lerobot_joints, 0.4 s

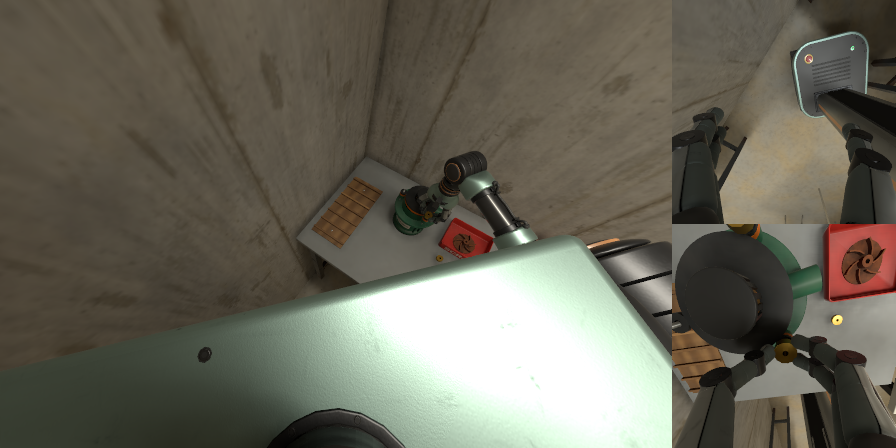R joints -5 38 104 39 -96 154, 392 -406 195, 0 1 -100, -82 -58 0, 17, tips 0 -18 145, 12 16 146, -12 16 146. L joints -58 10 116 6 -58 80, 70 275 53, 0 0 -100, -27 -96 0, 126, tips 0 75 146, 12 -74 147, -12 -74 147. Torso joints 906. Base. Camera 112 -15 867, 42 -10 -90, -23 -97 0
{"right_j1.pos": -5.4, "right_j2.pos": 38.2, "right_j3.pos": 104.1, "right_j4.pos": 38.6, "right_j5.pos": -95.8, "right_j6.pos": 153.6, "right_grip.pos": 13, "right_thumb_x.pos": 0.0, "right_thumb_y.pos": -17.6, "right_thumb_z.pos": 145.2, "right_index_x.pos": 11.5, "right_index_y.pos": 15.9, "right_index_z.pos": 146.0, "right_middle_x.pos": -11.5, "right_middle_y.pos": 16.3, "right_middle_z.pos": 146.0, "left_j1.pos": -57.7, "left_j2.pos": 10.1, "left_j3.pos": 115.5, "left_j4.pos": 6.3, "left_j5.pos": -57.6, "left_j6.pos": 79.6, "left_grip.pos": 100, "left_thumb_x.pos": 0.0, "left_thumb_y.pos": 75.0, "left_thumb_z.pos": 145.5, "left_index_x.pos": 11.5, "left_index_y.pos": -73.6, "left_index_z.pos": 146.7, "left_middle_x.pos": -11.5, "left_middle_y.pos": -73.9, "left_middle_z.pos": 146.8, "t1.pos": 906.5, "forward.pos": 0.0, "left.pos": 0.0, "turn_left.pos": 0.0}

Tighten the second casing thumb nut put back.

{"right_j1.pos": -5.1, "right_j2.pos": 38.7, "right_j3.pos": 104.8, "right_j4.pos": 39.1, "right_j5.pos": -96.9, "right_j6.pos": 120.9, "right_grip.pos": 20, "right_thumb_x.pos": 0.0, "right_thumb_y.pos": -21.4, "right_thumb_z.pos": 145.3, "right_index_x.pos": 11.5, "right_index_y.pos": 19.6, "right_index_z.pos": 146.1, "right_middle_x.pos": -11.5, "right_middle_y.pos": 20.5, "right_middle_z.pos": 146.1, "left_j1.pos": -57.6, "left_j2.pos": 10.1, "left_j3.pos": 115.5, "left_j4.pos": 6.3, "left_j5.pos": -57.6, "left_j6.pos": 79.6, "left_grip.pos": 100, "left_thumb_x.pos": 0.0, "left_thumb_y.pos": 75.2, "left_thumb_z.pos": 145.4, "left_index_x.pos": 11.5, "left_index_y.pos": -74.1, "left_index_z.pos": 146.5, "left_middle_x.pos": -11.5, "left_middle_y.pos": -74.0, "left_middle_z.pos": 146.7, "t1.pos": 906.5, "forward.pos": -0.1, "left.pos": -0.1, "turn_left.pos": 0.0}
